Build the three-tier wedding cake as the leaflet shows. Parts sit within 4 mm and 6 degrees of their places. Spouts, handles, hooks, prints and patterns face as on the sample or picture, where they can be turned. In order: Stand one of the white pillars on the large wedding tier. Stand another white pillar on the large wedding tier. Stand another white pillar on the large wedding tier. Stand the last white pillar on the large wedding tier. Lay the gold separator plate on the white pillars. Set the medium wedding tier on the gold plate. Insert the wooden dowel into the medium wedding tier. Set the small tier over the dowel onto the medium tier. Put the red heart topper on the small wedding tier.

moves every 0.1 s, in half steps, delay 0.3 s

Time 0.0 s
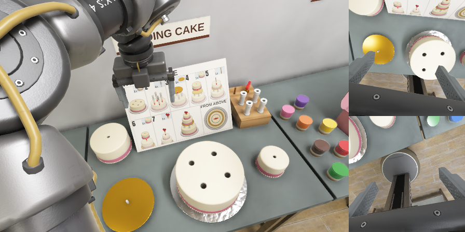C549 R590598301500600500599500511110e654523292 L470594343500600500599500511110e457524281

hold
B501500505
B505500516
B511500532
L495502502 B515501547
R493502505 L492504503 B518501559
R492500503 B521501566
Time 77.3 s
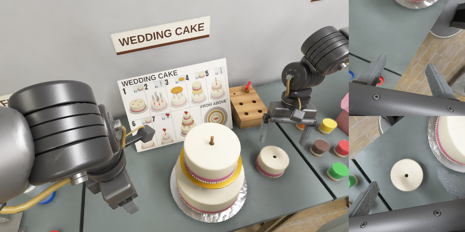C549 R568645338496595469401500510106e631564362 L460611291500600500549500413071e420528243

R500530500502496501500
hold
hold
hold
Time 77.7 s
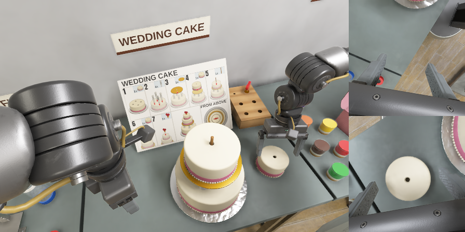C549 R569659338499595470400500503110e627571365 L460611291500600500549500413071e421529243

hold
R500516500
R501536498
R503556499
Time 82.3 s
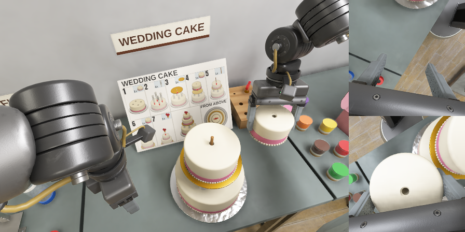C549 R543608331499596470400500503095e610539357 L460611291500600500549500413071e421528243

R397452472
R399468473
R405486476
R432512483
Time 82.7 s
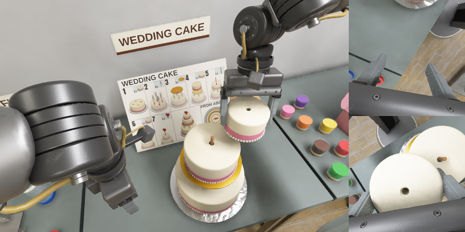C549 R525598327499595470400500503095e591530352 L460611291500600500549500413071e421528243

R466528492
R492526498
R502510501
hold
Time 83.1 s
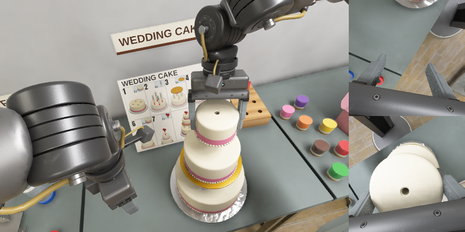C549 R510600323500595470400500503095e576530349 L460612291500600500549500413071e421528243

hold
hold
hold
R503508499
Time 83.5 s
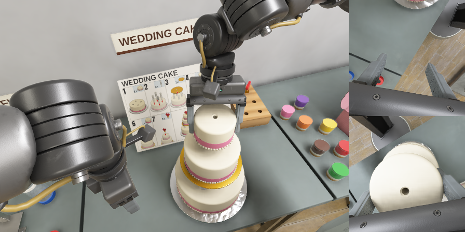C549 R510601323499595470400500503095e576531350 L460611291500600500549500413071e420528243

R504518497
R501528498
R500532500
R499536502e495514509
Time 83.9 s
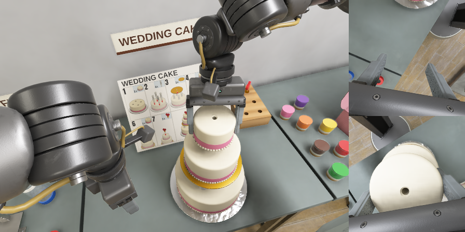C549 R510603322499595470400500503095e576533351 L460611291500600500549500413071e420528243

R501540503
R502536501
R503530499
R500520500
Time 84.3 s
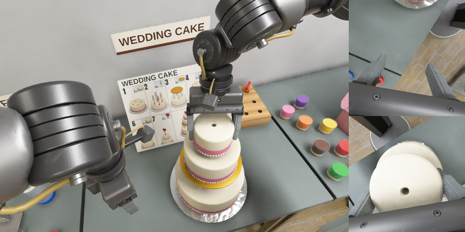C549 R510610323499595470400500503095e575536353 L460611291500600500549500413071e420528243

hold
hold
hold
R500512500500500500515
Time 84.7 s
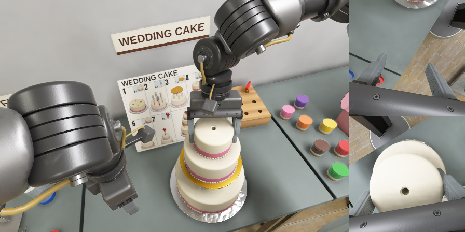C549 R510611323499595470400500503095e575537354 L460611290500600500549500413071e420528243

R502504501
R502502501
R500496500
hold
hold
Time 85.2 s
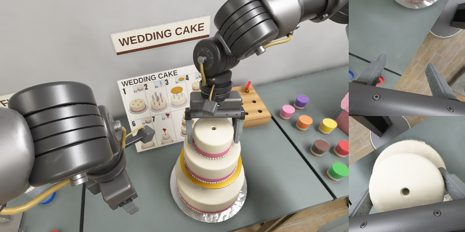C549 R510612323499595470400500503110e575537354 L460612291500600500549500413071e420529243

hold
hold
hold
R500482500
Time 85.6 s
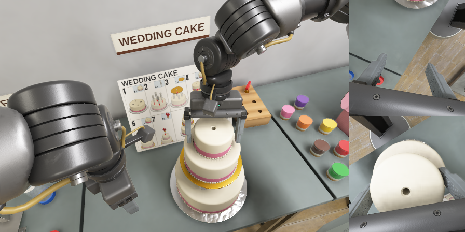C549 R510611323499595470400500503110e575537354 L460611291500600500549500413071e421528243

R500458500
R502428501503502499500
R509412509504504500497
R530428533506510501500e543450468
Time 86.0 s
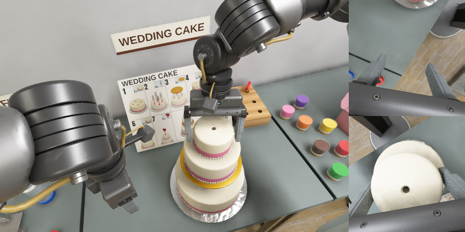C549 R510606323499595470400500503110e576535353 L460611291500600500549500413071e420528243

R555458564507514499500e568458477
R574496583508516497497e575478494
R579522588507514499500e573500511
R575538586507512499497
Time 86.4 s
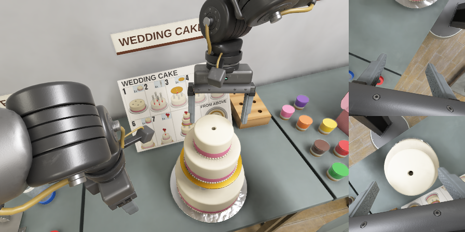C549 R516594329497597474400500509107e584525346 L460611290500600500549500413071e420529243

R572542584507512499500
R569544585508512497497
R566546586508512497500
R563546591508512497497
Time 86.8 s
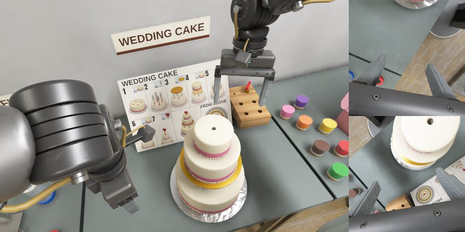C549 R533601349495598479402500519098e598527350 L460611291500600500549500413071e420528243

R559548595508512497500e533524515
R553548597508510497497
R548546599508512497500
R544544599508512497497
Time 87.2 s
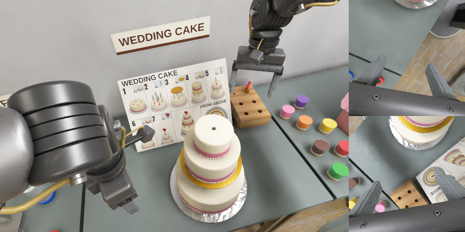C549 R544609365495599484404500526095e607533354 L460611291500600500549500413071e420528243

R539546603508512497500
R534546605508512497497
R528546607508512497500
R526546608508510497497
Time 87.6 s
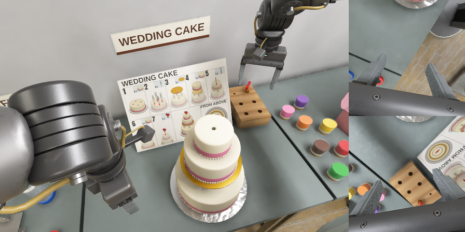C549 R555620387496599489406500535086e609539357 L460611291500600500549500413071e420528243

R523548608508510497500
R520554605508512497497
R519560602509514496500
R517568590509512496497
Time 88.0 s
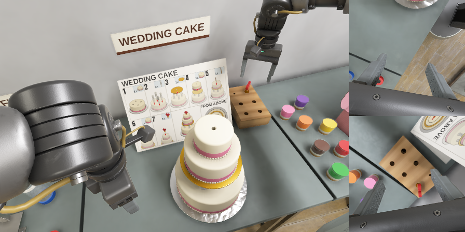C549 R560628406497600493409500541083e602547362 L460611291500600500549500413071e420528243

R513574574508512497500e450584528
R507568548505510498497
R503554524505506498500
R498528508504502500497
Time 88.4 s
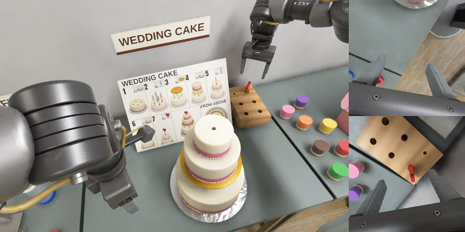C549 R565644425499600498414500550074e590561368 L460611291500600500549500413071e420528243

hold
R498498499500500500497
hold
R500502500500500500497
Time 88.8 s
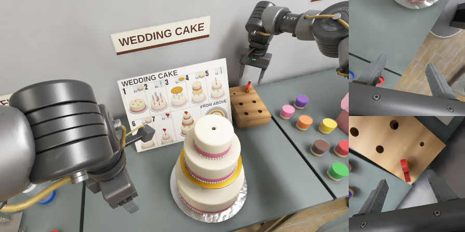C549 R565649427500600500414500552071e589567370 L460611291500600500549500413071e420528243

hold
R500498500500500500497
hold
R498500499500500500497
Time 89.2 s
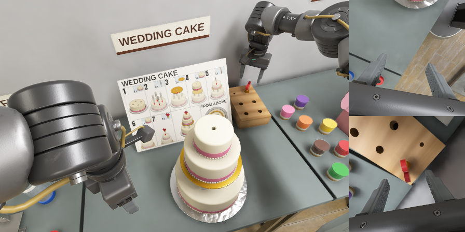C549 R565649427500600500414500552062e589567370 L460611291500600500549500413071e420528243

hold
R500500500500500500497
hold
R501498498500500500497
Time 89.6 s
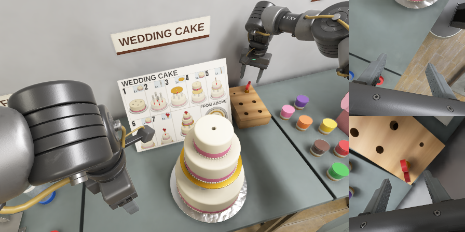C549 R565649427500600500414500552059e589567370 L460611291500600500549500413071e420528243

hold
R500500500500500500497
hold
R500500500500500500497
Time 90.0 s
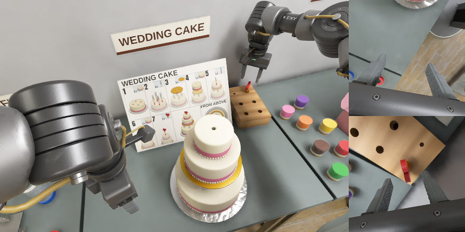C549 R565649427500600500414500552053e589567370 L460611291500600500549500413071e420528243

R501506498500500500482
R502516496
R500530496
R501544498e510532507
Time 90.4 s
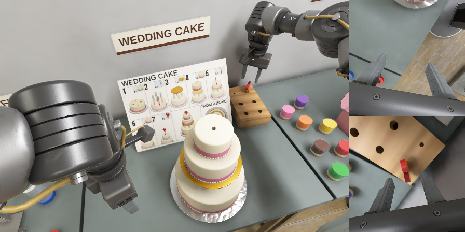C549 R565650427500600500414500552032e589567370 L460611291500600500549500413071e420528243

R500550500500498500500
R500544500
R500528500
hold
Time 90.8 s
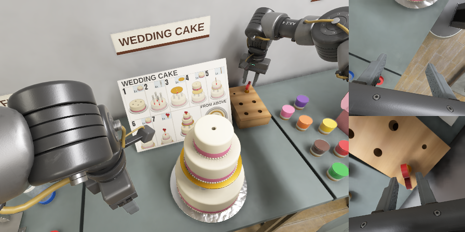C549 R565657427500600499414500551032e590572371 L460611291500600500549500413071e420528243

hold
R498498499
R500500500500500500468
R500500500
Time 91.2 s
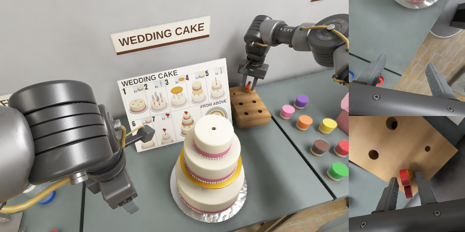C549 R565661427500600499414500551032e590575371 L460611291500600500549500413071e420528243

hold
hold
hold
hold
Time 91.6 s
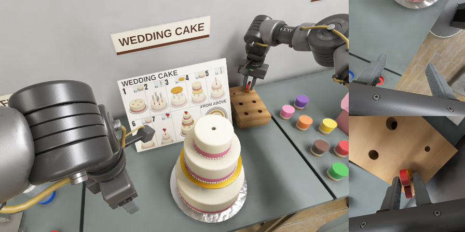C549 R565661427500600499414500551009e590575371 L460611291500600500549500413071e420528243

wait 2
R500480500
R498460499
R493436487500504500500
R487426473500508500500
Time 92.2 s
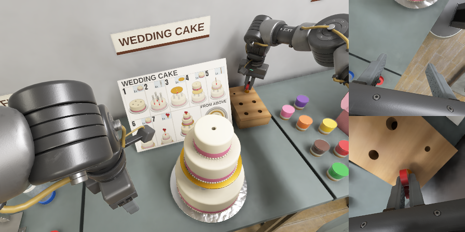C549 R565659427500600500414500551009e590574371 L460611291500600500549500413071e420528243

R475420449500510500500
R464424430500512500500
R459428418500514500500e531434480
R456432415498514499500e520432474
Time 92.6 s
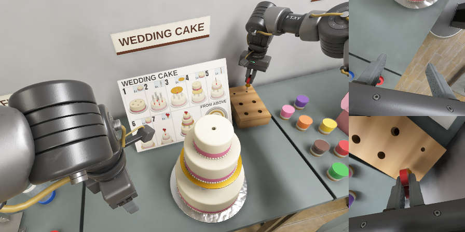C549 R562646422500600500416500555009e594564369 L460611291500600500549500413071e420528243

R454432411497514501500e512432472
R454434411497514501500e504434471
R455438412497514501500e498438470
R455438409498514499500e491438466
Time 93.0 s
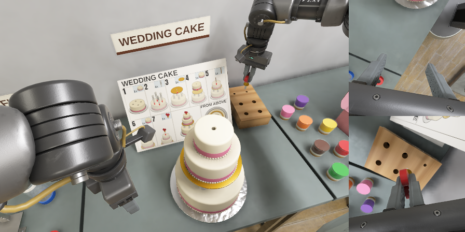C549 R552630403500600501423499564009e599551365 L460611291500600500549500413071e420528243

R453438408498514499500e487440464
R452438410498514499500e485444463
R452438410497514501500e481442459
R452438410497514501500e479444458
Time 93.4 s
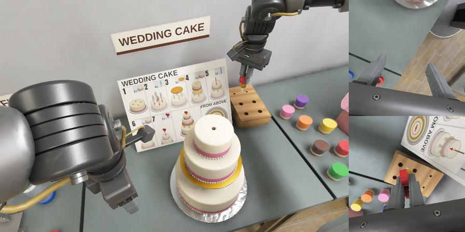C549 R544619388500600501428500570009e598538358 L460611291500600500549500413071e420528243

R454438411498514499500e476450459
R454438411498514499500e474446451
R454438411500514500500e473448448
R454438411499514502500e473456452
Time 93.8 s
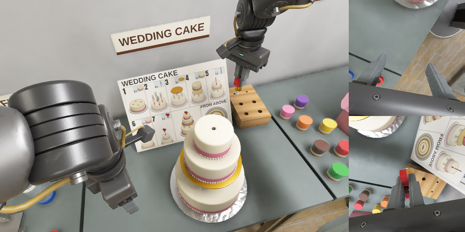C549 R534606370500600500436500577009e594527350 L460611291500600500549500413071e420528243

R455440409497514501500e471464456
R455442409498514499500e467460447
R453446408498514499500e466458440
R451450407500516500500e464464443
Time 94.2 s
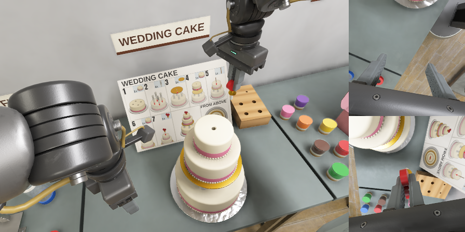C549 R524592349500600500445500583009e588518339 L460611291500600500549500413071e421528243

R451462407499518502500e462476456
R454480414499518502500
R467504438497514501500
R482524466498510499500
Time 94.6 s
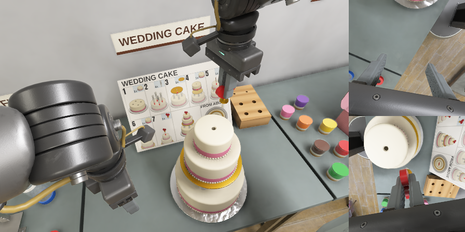C549 R515583333500600501454500589009e581511328 L460611291500600500549500413071e420528243

R495522488
R499510497499502502500
hold
hold
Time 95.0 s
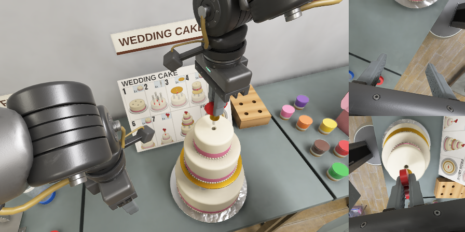C549 R510586324501600500461500592009e575511328 L460611291500600500549500413071e420528243

hold
R502508501
R502518501
R502524501
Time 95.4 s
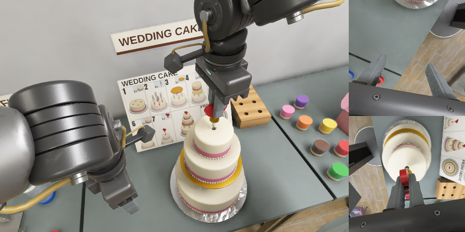C549 R510586324500600500461500592009e576512329 L460611291500600500549500413071e420528243

R502526501
R500530500
R499534502
R499534502
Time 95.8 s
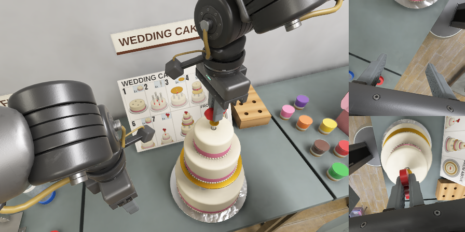C549 R510591324499600500461500592009e576514331 L460611291500600500549500413071e420528243

R500528500
R500522500
hold
hold
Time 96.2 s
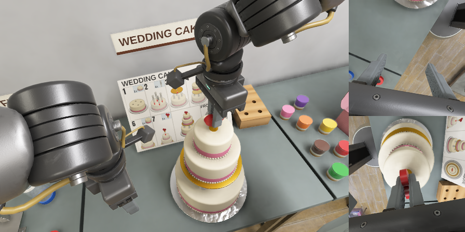C549 R510594324499600500461500592009e575516334 L460611290500600500549500413071e420528243

R500510500498500499523
R500502500
R500500500
hold
hold
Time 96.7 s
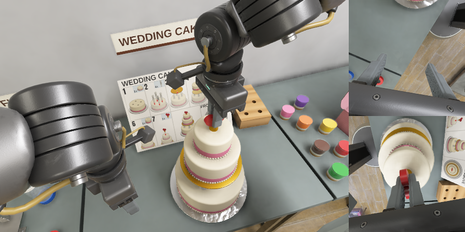C549 R510594324500600500461500592013e574516334 L460612291500600500549500413071e420529243

hold
hold
hold
hold
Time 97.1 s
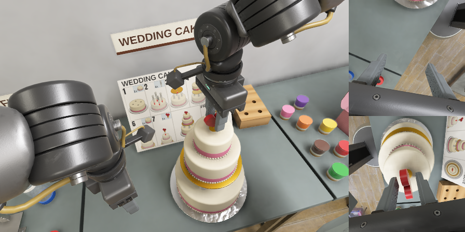C549 R510594324500600500461500592032e575516334 L460611291500600500549500413071e420528243

R502482501e506486485
R504462502500500500507
R517442511
R535438525500500500516
R557448547
R575464563500500500509
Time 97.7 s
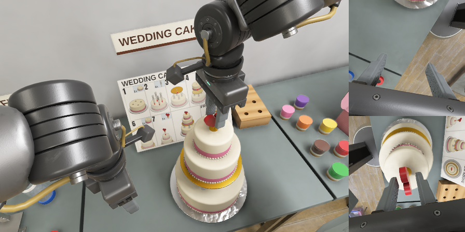C549 R511590325500600499461500592039e577513330 L460611291500600500549500413071e420528243

R585476571e577492499
R587482572501500498508
R582484567
R576488562501500498504e557498493
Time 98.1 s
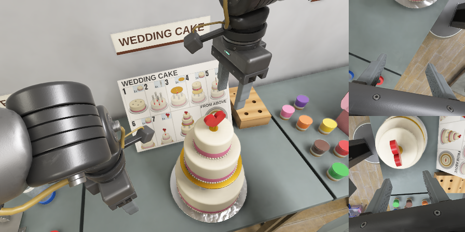C549 R525580336499600499461500592058e591510329 L460611291500600500549500413071e420528243

R560492549e544496489
R543496535
R522498518
hold
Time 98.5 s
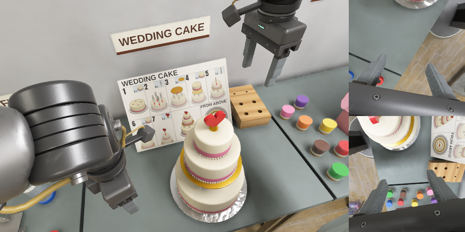C549 R539577347500600499461501592070e603509328 L460611291500600500549500413071e420529243

hold
hold
hold
hold
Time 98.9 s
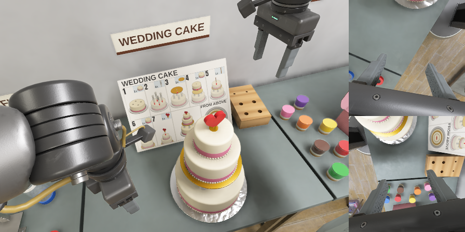C549 R543577351500600499461501592070e604509328 L460611291500600500549500413071e420528243

hold
hold
hold
hold
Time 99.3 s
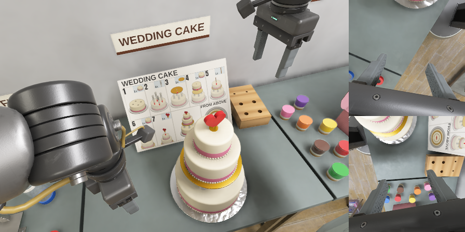C549 R543577351500600500461500592070e604509328 L460611291500600500549500413071e420528243

hold
hold
hold
hold
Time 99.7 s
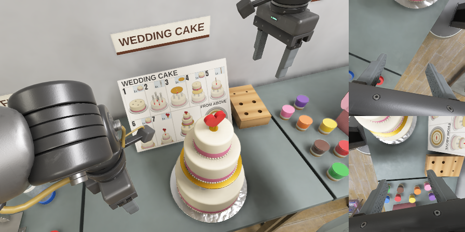C549 R543577351500600500461500592070e604509328 L460611291500600500549500413071e420528243

hold
hold
hold
hold
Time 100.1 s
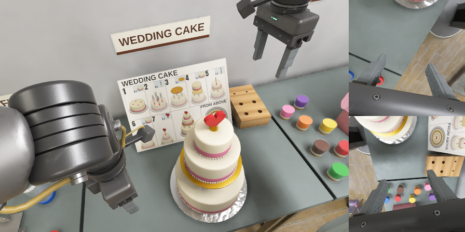C549 R543577351500600500461500592070e604509328 L460611291500600500549500413071e420528243

done
